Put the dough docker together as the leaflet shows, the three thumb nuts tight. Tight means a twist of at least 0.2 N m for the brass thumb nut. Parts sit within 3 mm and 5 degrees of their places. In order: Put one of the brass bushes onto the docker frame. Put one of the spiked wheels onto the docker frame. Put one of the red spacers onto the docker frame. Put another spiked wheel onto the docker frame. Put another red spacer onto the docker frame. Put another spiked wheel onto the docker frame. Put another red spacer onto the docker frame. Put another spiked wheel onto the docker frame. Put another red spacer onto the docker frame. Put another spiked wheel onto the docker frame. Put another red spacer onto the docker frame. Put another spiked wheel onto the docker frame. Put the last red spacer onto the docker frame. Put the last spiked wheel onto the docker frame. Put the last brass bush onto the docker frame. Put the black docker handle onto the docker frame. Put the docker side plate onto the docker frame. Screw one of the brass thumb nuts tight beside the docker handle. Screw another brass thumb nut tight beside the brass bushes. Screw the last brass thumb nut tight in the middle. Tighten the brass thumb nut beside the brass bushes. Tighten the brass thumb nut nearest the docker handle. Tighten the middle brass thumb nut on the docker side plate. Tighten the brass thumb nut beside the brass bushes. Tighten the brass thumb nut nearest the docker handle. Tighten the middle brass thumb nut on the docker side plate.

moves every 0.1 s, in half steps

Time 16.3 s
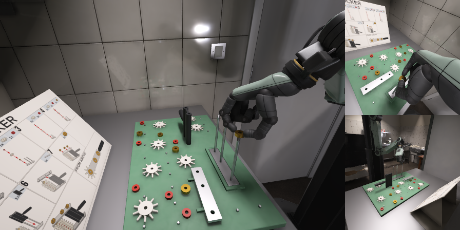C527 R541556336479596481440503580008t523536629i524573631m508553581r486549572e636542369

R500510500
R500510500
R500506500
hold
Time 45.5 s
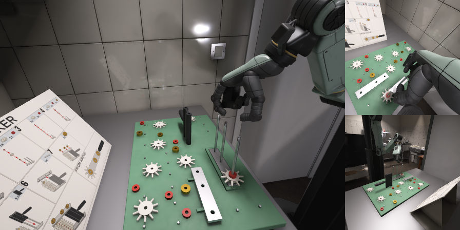C527 R538550347487596475443514581026t522525629i522587631m508552589r486548580e630542368

R477508602500500500500
R477520602
R479530598502502502500
R479536596504504504500
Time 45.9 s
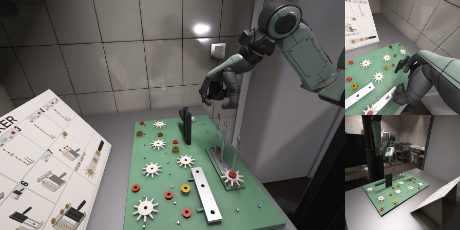C527 R533553369488596474443515581026t522525629i522588631m508552590r486548580e633542371

R479540596504506508500
R481544594504508508500
R481546592504508508500
R481548592504508508500
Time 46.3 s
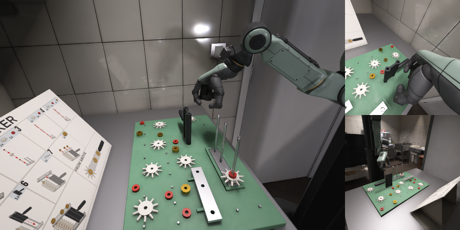C527 R529562390482596476446511584026t522525629i522588631m508552590r486548580e636542372

R481550590506508510500
R479550590506508510500
R481550590504510508500
R481552590504510508500
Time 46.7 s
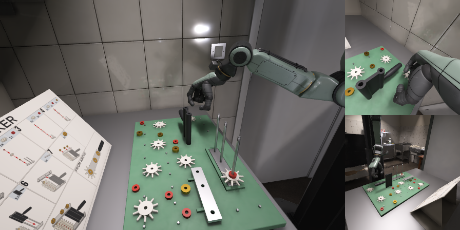C527 R524573410475595479451506587026t522525629i522588631m508552590r486548580e636542373

R481556588504508508500
R482558582504508508500
R486558568504506508500
R490556550504506506500
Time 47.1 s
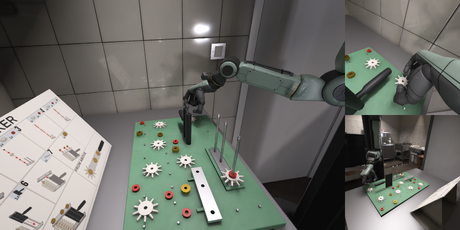C527 R520585428470594482455502589026t522525629i522588631m508552590r486548580e632542375

R494548530
R498540512
R500524500
R500510498
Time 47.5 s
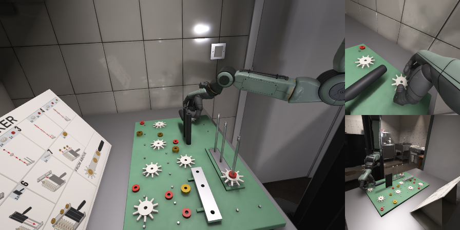C527 R519593432468593484456501590026t522525629i522588631m508552590r486548580e631542376

hold
hold
R500508498500502500500t500502500i500498500
R500516498500504502500t500503499i500497499m500500499r500500499
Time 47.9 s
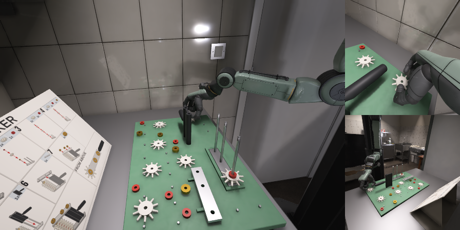C527 R519593432468593484456500590026t522525629i522587631m508552590r486548580e631542376

R500516498t500501500i500499500m499500500r500501500
R500514498r500501500
R498510500r500500501
R500506500
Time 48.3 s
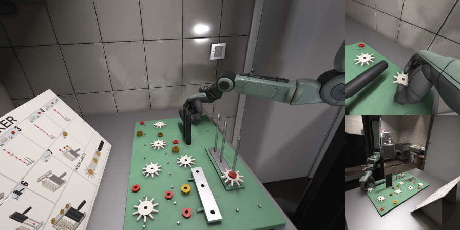C527 R519597432467593485458500591024t522526629i522586631m507552590r486549580e631542376

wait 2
R500500500
hold
Rt500502500i500498500
Rt501505500i501495500
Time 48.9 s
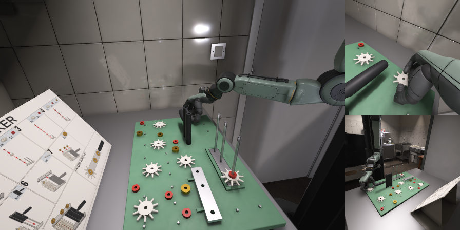C527 R519597432467593485458500591023t522526629i522586631m507552590r487548580e631542376

Ri501495500
R500500500t500504500i500495500
Ri501495500
Rt500502500i501495500
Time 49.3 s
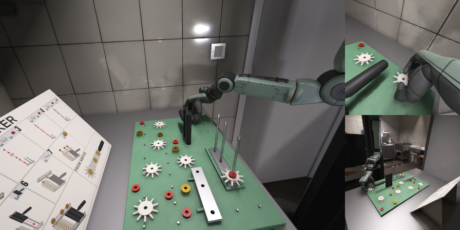C527 R519597432467593485458500591016t522531629i523580631m507552590r487548580e631542376

R500502500t500499499i500498499r500500499
Rt500502498i500497498m501500497r500500497
Rt500504498i500495497m501500496r500500496
Rr500500496
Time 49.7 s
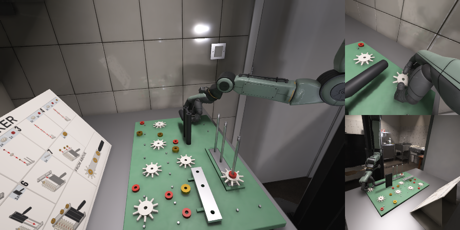C527 R519597432467593485458500591016t522531629i523580630m508552587r487548577e631542376

Ri501495498m500500496r500500496
Rm500500496r500500497
Rm500500496r500500497
Rm500500496r500501497
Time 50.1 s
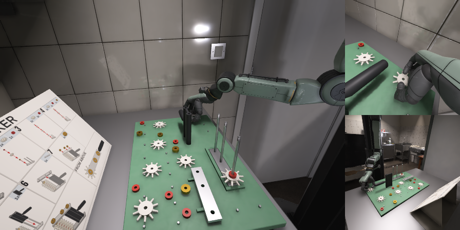C527 R519597432467593485458500591016t523531629i523580631m508552582r487549573e631542376

hold
Rm500500496r500501497
hold
R500498500m500501497r500501497
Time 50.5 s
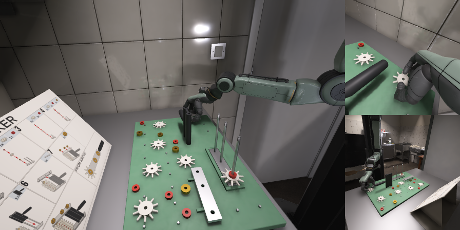C527 R519597432467593485458500591016t523531629i523580631m508553578r486550570e631542376

R500484500
R500464500
R500438500500498500500
R500418498500496498500
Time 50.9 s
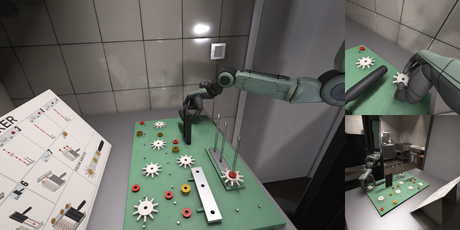C527 R519590432467593485457500591016t523531629i523580631m508554576r486551568e632542376

R500408490500496498500
R504410474500494500500
R510424450500494500500
R516440426500494500500
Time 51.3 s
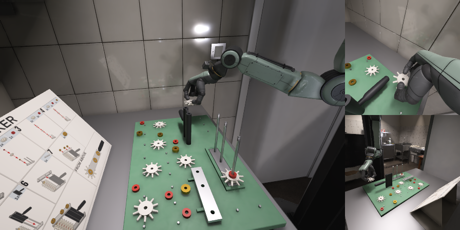C527 R521571426468593484454500589016t523531629i523580631m508554576r486551568e632542375

R519454410500492500500
R521464402498492500500
R521466402498492500500
R521466402498492498500
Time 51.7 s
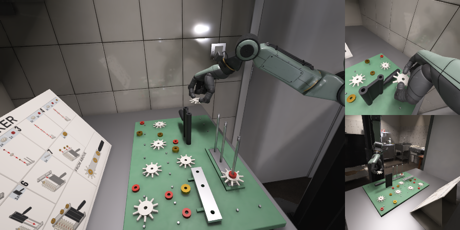C527 R525562406468593483450499587016t523531629i523580631m508554576r486551568e639542372

R519466402498492498500
R519466400498492500500
R521468400498492500500
R523470400498492498500
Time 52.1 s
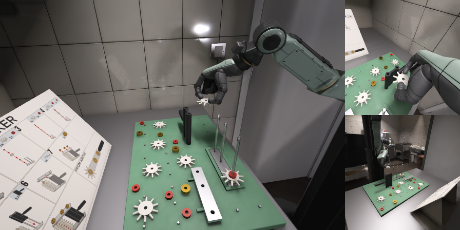C527 R529555387469593481446499584016t523531629i523580631m508554576r486551568e644542372

R521474400498490498500
R521482398498490500500
R521490398498492500500
R521496402498494500500
